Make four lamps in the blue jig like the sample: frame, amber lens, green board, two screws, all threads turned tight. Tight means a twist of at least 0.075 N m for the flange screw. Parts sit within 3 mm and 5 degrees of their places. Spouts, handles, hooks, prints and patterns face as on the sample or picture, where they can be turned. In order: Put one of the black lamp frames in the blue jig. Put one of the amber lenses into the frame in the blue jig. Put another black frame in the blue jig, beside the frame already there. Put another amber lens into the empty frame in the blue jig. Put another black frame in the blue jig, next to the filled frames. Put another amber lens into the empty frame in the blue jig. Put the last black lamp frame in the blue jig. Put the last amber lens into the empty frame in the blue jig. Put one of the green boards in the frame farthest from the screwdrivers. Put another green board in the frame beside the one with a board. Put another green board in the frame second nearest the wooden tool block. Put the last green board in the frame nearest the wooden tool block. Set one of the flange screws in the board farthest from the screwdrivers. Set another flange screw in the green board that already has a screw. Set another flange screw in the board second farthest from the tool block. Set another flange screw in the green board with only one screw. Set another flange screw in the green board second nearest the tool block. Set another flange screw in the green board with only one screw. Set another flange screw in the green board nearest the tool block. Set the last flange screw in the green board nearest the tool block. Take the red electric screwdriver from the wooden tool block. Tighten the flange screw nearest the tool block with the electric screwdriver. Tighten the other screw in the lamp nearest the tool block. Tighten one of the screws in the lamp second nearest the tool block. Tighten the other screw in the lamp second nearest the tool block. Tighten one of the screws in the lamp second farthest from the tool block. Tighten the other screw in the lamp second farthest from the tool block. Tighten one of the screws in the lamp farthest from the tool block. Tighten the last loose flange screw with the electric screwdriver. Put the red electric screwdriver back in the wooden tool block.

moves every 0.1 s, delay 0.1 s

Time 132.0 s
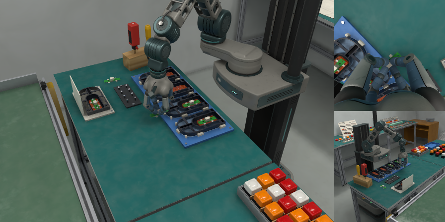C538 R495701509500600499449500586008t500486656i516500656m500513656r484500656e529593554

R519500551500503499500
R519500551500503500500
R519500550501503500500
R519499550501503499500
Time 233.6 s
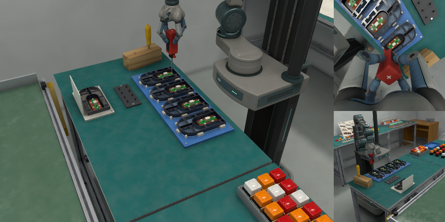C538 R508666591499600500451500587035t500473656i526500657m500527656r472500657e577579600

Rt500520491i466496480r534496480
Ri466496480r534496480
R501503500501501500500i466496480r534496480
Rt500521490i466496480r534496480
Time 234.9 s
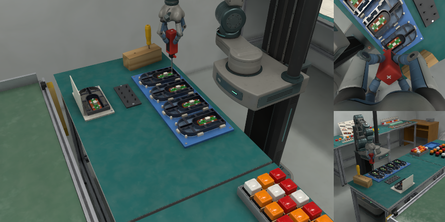C538 R508666591500600500445500583035t500472656i526500657m500527657r472500657e577579600

R500499500500482500500i466496480r534496480
R500497500500487500500i466496480r534496480
R500494500500494500500i466496480r534496480
R500489498i466496480r534496480
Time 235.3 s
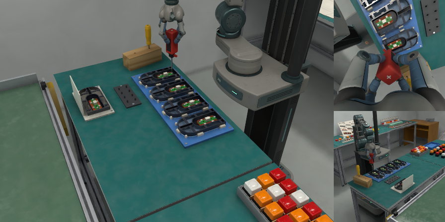C538 R508666591500600500428500569035t500472656i526500657m500527657r472500657e577579600

R501485496i466496480r534496480
R505487491500501500500i466496480r534496480
R509493484500503500500i466496480r534496480
R513497474500505500500i466496480r534496480
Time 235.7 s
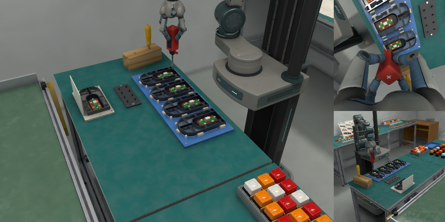C538 R510661588500600500428500570035t500472656i526500657m500527657r472500657e579579601

R517499466500506500500i466495480r534496480
R519499462500506500500i466495480r534496480
R519499462500506499500i466495480r534496480
R516500466500506499500i466495480r534495480
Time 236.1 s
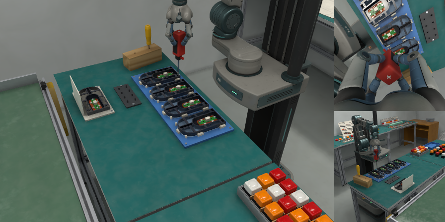C538 R517661574499600500435499576035t500472656i526500657m500527657r472500657e581580604

R513500473499505500500i466495480r534495480
R509501483499503500500i466495480r534495480
R505503491i466495480r534495480
R502503496i466495480r534495480
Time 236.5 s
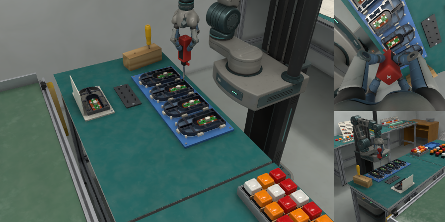C538 R522661564499600500439499580035t500472656i526500657m500527657r472500657e578581607

Ri466495480r534495480
Ri466495480r534495480
Ri466495480m500468480r534495480
Ri466495480r534495480
Ri466495480r534495480
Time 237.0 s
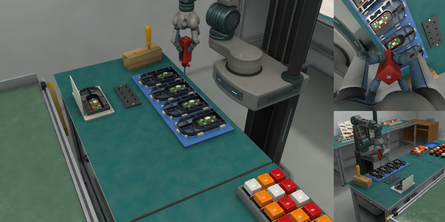C538 R522662563500600500439500579035t500472656i526500657m500527656r472500657e578581606

Ri466495480r534495480
Ri466495480m500468481r534495480
Ri466495480r534495480
Ri466495480r534495480
Ri466495480r534495480
R500500499500501500500i466495480r534495480
R501503499500503500500i466495480r534495480
R502505499500504500500i466495480r534495480
R501505500500504500500i466495480r534495480
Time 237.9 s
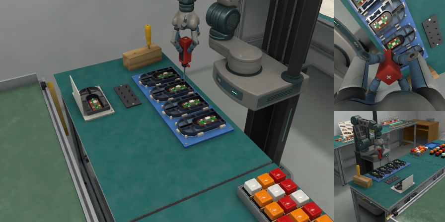C538 R522663563500600500441500581035t500472656i526500657m500527656r472500657e577581606

R500505500500503500500i466495480r534495480
R500505500500502500500i466495480r534495480
R500504500500501500500i466495480r534495480
R500503500t500520491i466495481r534495480
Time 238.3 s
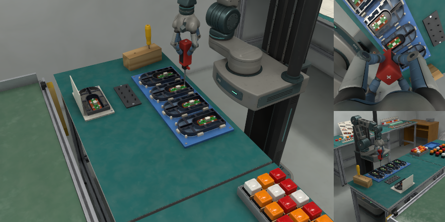C538 R522665563500600500445500583035t500473656i526500657m500527656r472500657e577581606

R500503500500501500500i466495481r534495480
Ri466495481r534495480
Rt500521491i466495481r534495480
Ri466495480r534495480
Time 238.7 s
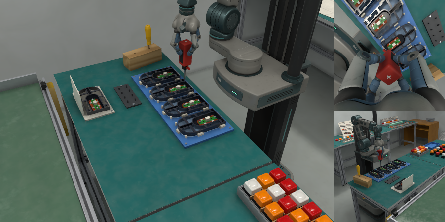C538 R522665563500600500446500584035t500472656i526500657m500527656r472500657e577581606

R500504501i466495480r534495480
R500504501500501500500t500521490i466495480r534495480
Ri466495480r534495480
Ri466495480r534495480
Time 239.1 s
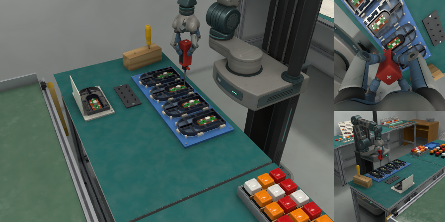C538 R522666563500600500446500584035t500472656i526500657m500527656r472500657e577581606

Ri466495480r534495480
R501503500501501500500i466495480r534495480
Ri466495480r534495480
R500503500i466495480r534495480
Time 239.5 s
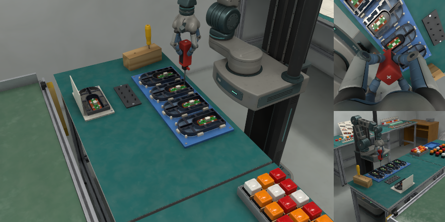C538 R522666563500600500447500585035t500472656i526500657m500527656r472500657e577581606

R500503501500501499500i466495480r534495480
Ri466495480r534495480
Ri466495480r534495480
R500503500i466495480r534495480
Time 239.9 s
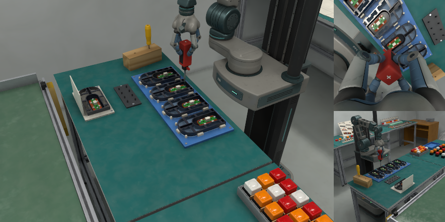C538 R522666563500600500448500585035t500472656i526500657m500527656r472500657e577581606

R500503500500501500500i466495480r534495480
Ri466495480r534495480
Ri466495480r534495480
Ri466495480r534495480
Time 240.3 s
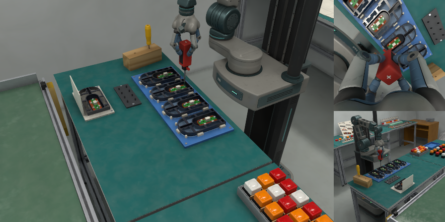C538 R522666563500600500449500586035t500472656i526500657m500527656r472500657e577581606

R501503501500501500500i466495480r534495480
Ri466495480r534495480
R500503500i466495480r534495480
R500503500i466495480r534495480
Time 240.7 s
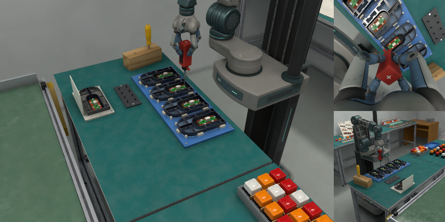C538 R522666563500600499449500586035t500472656i526500657m500527656r472500657e577581606

R500503500501501500500i466495480r534495480
Ri466495480r534495480
Ri466494480r534495480
Ri466494480m501469481r534495480
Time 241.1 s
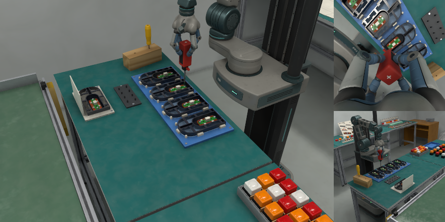C538 R522666563500600500450500587035t500472656i526500657m500527656r472500657e577581606

Ri466494480r534495480
R500503501500501500500i466494480r534494480
Ri466494480r534494480
Ri466494480r534494480
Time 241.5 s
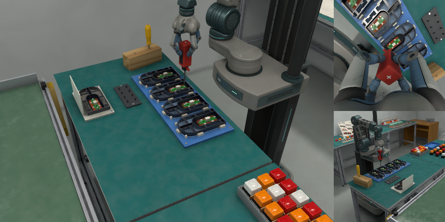C538 R522666563500600500450500587035t500472656i526500657m500527656r472500657e577581606

Ri466494480r534494480
R501503500500501500500i466494480r534494480
Ri466494480r534494480
Ri466494480r534494480
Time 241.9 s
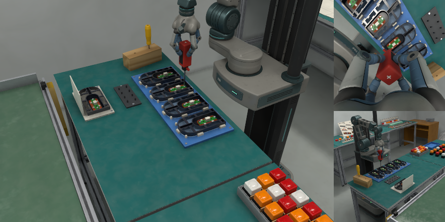C538 R522666563499600500451500587035t500472656i526500657m500527656r472500657e577581606

R500503501501502499500i466494480r534494480
Ri466494480r534494480
Rt500520491i466494481m501469482r534494480
R500499500500500500500i466494481m501469482r534494480
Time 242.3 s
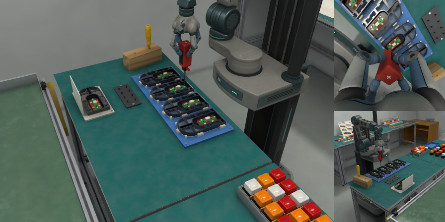C538 R522666563500600500451500587035t500472656i526500657m500527656r472500657e576581605

Rt500521491i466494481m501469482r534494481
Rt500522489i466494480m501469482r534494480
Ri466494480m501469482r534494480
Rt500522490i466494480m501469482r534494480
R500499500500498500500t500521490i466494480m501469482r534494480
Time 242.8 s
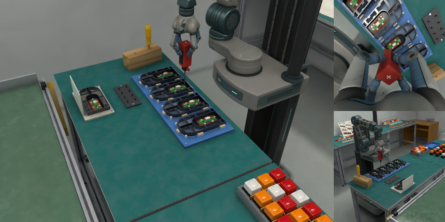C538 R522666562500600500449500586035t500472656i526500657m500527656r472500657e576581605

R500499500500490500500i466494480m501469482r534494480
R500499500500485500500i466494480m501469482r534494480
R500499500500484500500i466494480m501469482r534494480
R500498500500487500500t500522490i466494480m501469482r534494480
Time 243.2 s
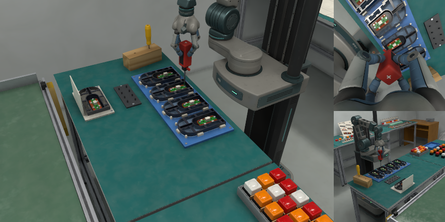C538 R522666562500600500438500579035t500472656i526500657m500527656r472500657e576581606

R500494500i466494480m501469482r534494480
R498489499t500521490i466494480m501469482r534494480
R495485498500501500500i466494480m501469482r534494480
R489487495500503500500i466494480m501469482r534494480
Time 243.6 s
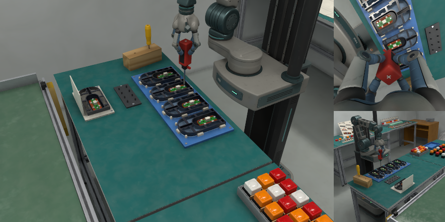C538 R522664562500600500430500571035t500472656i526500657m500527656r472500657e577581606

R480493490500505500500t500522490i466494480m501469482r534494480
R473498487500507500500i466494480m501469482r534494480
R471499487501507500500i466494480m501469482r534494480
R477500490500506501500i466494480m501469482r534494480
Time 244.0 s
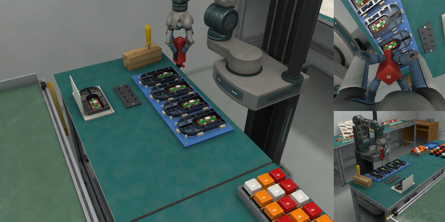C538 R514661559501600500435501576035t500472656i526500657m500527656r472500657e571580601

R486502494500504501500i466494480m501469482r534494480
R494503497t500521490i466494480m501470482r534494480
Ri466494480m501470482r534494480
Rt500522490i466494480m501470482r534494480
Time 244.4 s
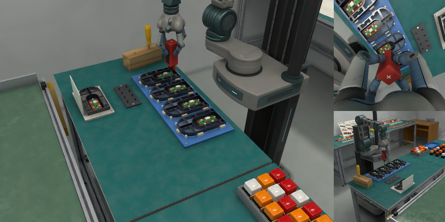C538 R507662556500600500439500580035t500472656i526500657m500527656r472500657e564579596

Ri466494480m501470482r534494480
Ri466494480m501470482r534494480
Ri466494480m501470482r534494480
Ri466494480m501470482r534494480
Ri466494480m501470482r534494480
Ri466494480m501470482r534494480
Ri466494480m501470482r534494480
Ri466494480m501470482r534494480
R500500500500501500500i466494480m501470483r534494480
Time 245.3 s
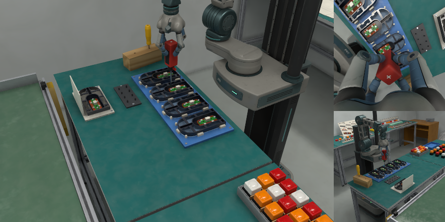C538 R507662556500600500439500580035t500473656i526500657m500527656r472500657e564579596

R501503500500503500500i466494480m501470483r534494480
R501505499500504500500i466494480m501470483r534494480
R501505499500503500500i466494480m501470483r534494480
R500505500500503500500i466494480m501470483r534494480
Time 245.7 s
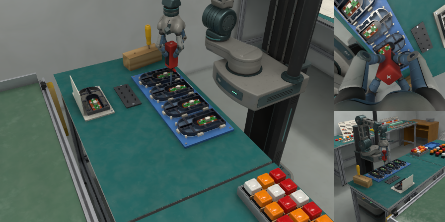C538 R507664556500600500443500582035t500473656i526500657m500527656r472500657e564579596

R500505500i466494480m501470483r534494480
R500505500500502500500i466494480m501470483r534494480
R500503500t500521490i466494480m501470482r534494480
R500503501i466494480r534494480
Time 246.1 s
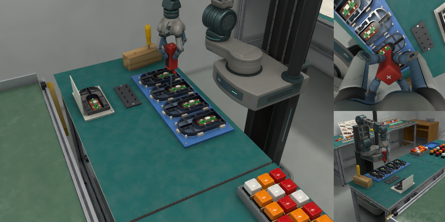C538 R507665555500600500445500584035t500473656i526500657m500527656r472500657e563579595

R500504501i466494480m501470483r534494480
Ri466494480m501470483r534494480
R500504500500501500500i466494480m501470483r534494480
Ri466494480m501470483r534494480
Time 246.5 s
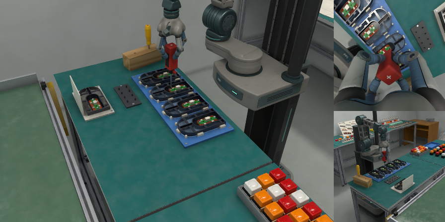C538 R507665556500600500446500584035t500473656i526500657m500527656r472500657e563579595

Ri466494480m501470483r534494480
Ri466494480m501470483r534494480
Ri466494480m501470483r534494480
R501503501500501500500i466493480m501470483r534494480
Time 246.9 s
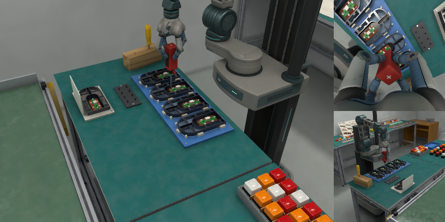C538 R507666555500600500446500584035t500473656i526500657m500527656r472500657e563579595

Ri466493480m501470483r534494480
Ri466493480m501470483r534493480
R500503500501501499500i466493480m501470483r534493480
Ri466493480m501470483r534493480
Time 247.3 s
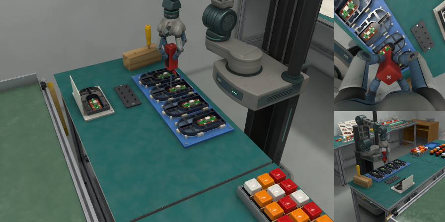C538 R507666556499600500447500585035t500473656i526500657m500527656r472500657e564579596

Ri466493480m501470483r534493480
R500503501500501500500i466493480m501470483r534493480
Ri466493480m501470483r534493480
Ri466493480m501470483r534493480
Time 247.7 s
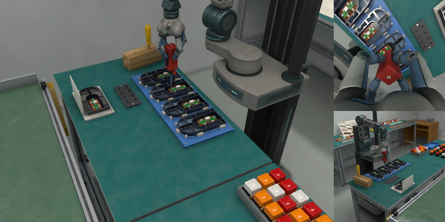C538 R507666556500600500448500586035t500473656i526500657m500527656r472500657e563579595

Ri466493480m501470483r534493480
R501504500i466493480m501470483r534493480
R501504500500501500500i466493480m501470483r534493480
Ri466493480m501470483r534493480
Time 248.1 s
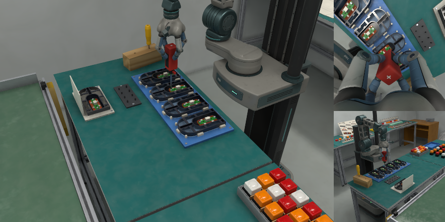C538 R507666556500600500449500586035t500473656i526500657m500527656r472500657e563579595

Ri466493480m501470483r534493480
Ri466493480m501471483r534493480
Ri466493480m501471483r534493480
R500503501501501500500i466493480m501471483r534493480
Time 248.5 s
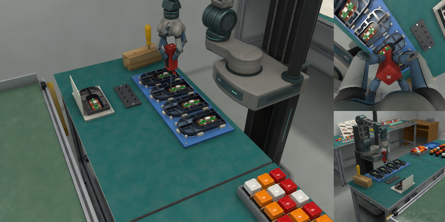C538 R507666555500600500449500586035t500473656i526500657m500527656r472500657e563579595

Ri466493480m501471483r534493480
Ri466493480m501471483r534493480
R500503500500501500500i466493480m501471483r534493480
Ri466493480m501471483r534493480
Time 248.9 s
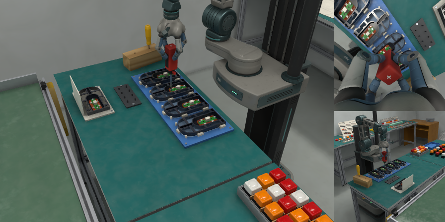C538 R507666556499600500450500587035t500473656i526500657m500527656r472500657e563579595

Ri466493480m501471483r534493480
Ri466493480m501471483r534493480
R501503501500501500500i466493480m501471483r534493480
Ri466493480m501471483r534493480
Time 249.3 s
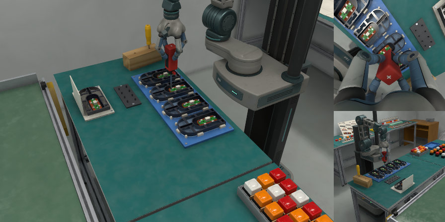C538 R507666555499600500451500587035t500473656i526500657m500527656r472500657e563579595

Ri466493480m501471483r534493480
Ri466493480m501471483r534493480
R500504501501501499500i466493480m501471483r534493480
Ri466493480m501471484r534493480
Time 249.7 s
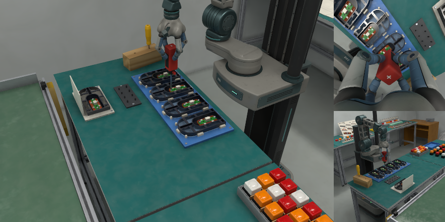C538 R507666555499600500451500587035t500473656i526500657m500527656r472500657e563579595

R500504501500502500500i466493480m501471483r534493480
Ri466493480m501471483r534493480
R500499500500500500500i466493480m501471483r534493480
Rt500520491i466493481m501471484r534493481
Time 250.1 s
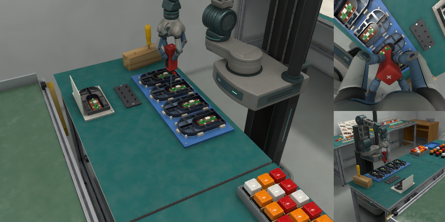C538 R507666555499600500450500587035t500473656i526500657m500527656r472500656e563579595

Rt500521490i465493480m501471484r534493480
Rt500522490i465493480m501471484r534493481
Ri465493480m501471484r534493481
Rt500521490i465493480m501471484r534493480
R500499500500496500500i465493480m501471484r534493480
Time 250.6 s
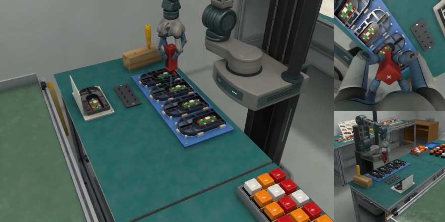C538 R507666555500600500450500586035t500473656i526500657m500527656r472500657e563579595

R500499500500488500500i465493480m501471484r534493480
R500499500500484500500t500522490i465493480m501471484r534493480
R500499500500483501500i465493480m501471484r534493480
R500497500500487501500i465493480m501471484r534493480
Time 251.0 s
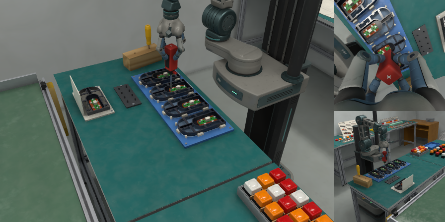C538 R507666555500600500435500576035t500473656i526500657m500527656r472500657e563579595

R500494500t500521490i465493479m501471484r534493480
R500489499i465493479m501471484r534493480
R501485497t500522490i465493480m501471484r534493480
R505487491500501499500i465493479m501471484r534493480
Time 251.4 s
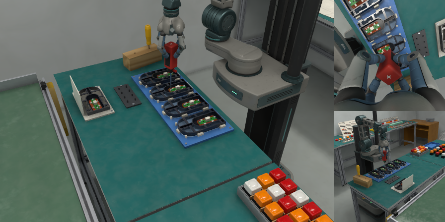C538 R507663555499600500429500570035t500473656i526500657m500527656r472500657e564579596

R509493483500503499500i465493479m501471484r534493480
R513498473501504500500i465493479m501471484r534493480
R517499466501505500500i465493479m501471484r534493480
R519499462500505500500i465493479m501471484r534493480
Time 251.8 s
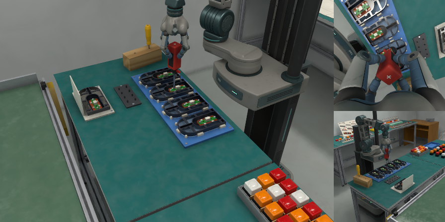C538 R511661546500600500432499573035t500473657i526500657m500527656r472500657e563579595

R520499461499505500500t500521490i465493479m501471484r534493480
R517500466499505499500i465493479m501471484r534493480
R513500474500504499500i465493479m501471484r534493480
R509501483500503500500t500522489i465493479m501471484r534493480
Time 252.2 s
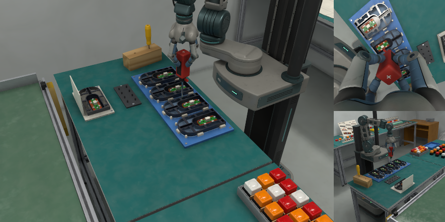C538 R518661531500600500438500578035t500473656i526500657m500527656r472500657e556579591

R505502491i465493479m501471484r534493480
R502502497i465493479m501471484r534493480
R500501499t500521490i465493479m501471484r534493480
Ri465493479m501471484r534493480
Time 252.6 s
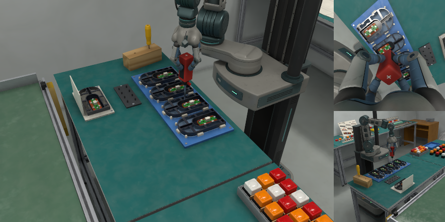C538 R520662527500600500439499579035t500473656i526500657m500527656r472500657e554579589

Ri465493479m501471484r534493480
Rt500522489i465493479m501472484r534493480
Ri465493479m501472484r534493480
Ri465493479m501472484r534493480
Rt500521490i465493479m501472484r534493480
Ri465493479m501472484r534493480
Ri465493479m501472484r534493480
Rt500522489i465493479m501472484r534493480
R501500500500501500500i465493479m501472484r534493480
R501502500500503500500i465493479m501472484r534493480
